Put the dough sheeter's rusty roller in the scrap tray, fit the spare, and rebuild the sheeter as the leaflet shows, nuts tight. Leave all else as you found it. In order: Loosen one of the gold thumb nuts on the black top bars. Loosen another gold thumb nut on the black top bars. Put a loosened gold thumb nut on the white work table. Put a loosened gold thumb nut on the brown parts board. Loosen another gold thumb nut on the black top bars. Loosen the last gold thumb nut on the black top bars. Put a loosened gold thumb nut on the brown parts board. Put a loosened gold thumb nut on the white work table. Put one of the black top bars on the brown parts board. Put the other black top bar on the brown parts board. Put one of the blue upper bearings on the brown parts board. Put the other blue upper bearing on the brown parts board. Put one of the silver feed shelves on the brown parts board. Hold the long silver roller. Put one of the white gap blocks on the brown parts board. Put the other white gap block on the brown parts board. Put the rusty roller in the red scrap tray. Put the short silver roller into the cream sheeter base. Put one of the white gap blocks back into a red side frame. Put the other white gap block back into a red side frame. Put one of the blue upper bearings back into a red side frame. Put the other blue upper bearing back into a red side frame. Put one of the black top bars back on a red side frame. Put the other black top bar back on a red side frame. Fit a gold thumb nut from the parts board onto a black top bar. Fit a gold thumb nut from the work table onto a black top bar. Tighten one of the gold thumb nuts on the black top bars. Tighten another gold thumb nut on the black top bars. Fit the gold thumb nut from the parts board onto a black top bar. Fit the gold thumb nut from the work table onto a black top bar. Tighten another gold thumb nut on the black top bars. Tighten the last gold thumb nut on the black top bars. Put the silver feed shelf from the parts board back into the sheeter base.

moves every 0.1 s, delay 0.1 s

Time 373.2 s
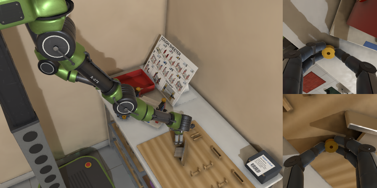C544 R550799472500600500507500400016t500484645i512517646m488517646e483692443 L475801516500600500595500470017t500517644i512484645m488482646e381706526

R495472505500489499500 L500477501
R489466510500482499500 L502471503500499500500
R483463516500478500500 L504467505
R476463522500476500500 L505464506
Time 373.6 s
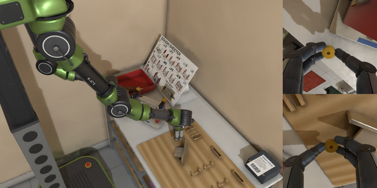C544 R549790474500600500520500402016t500484645i512516646m488517646e477696442 L476793517500600500595500470017t500517644i512484646m488482647e379706526

R472463526500475500500 L506462506
R469463528499475500500 L506462506500500501500
R468463529499475500500 L506462506
R467464530500475501500 L506463506
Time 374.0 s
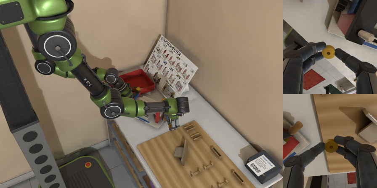C544 R540779482501600500546500411016t500484645i512516646m488517646e468699444 L478782519499600500596501471017t500517644i512484646m488482647e377706526

R468465531500474501500 L507464506
R470468533500474501500 L508466507500499500500
R471471534500475501500 L510468509
R474477533500476501500 L512472511500500500500
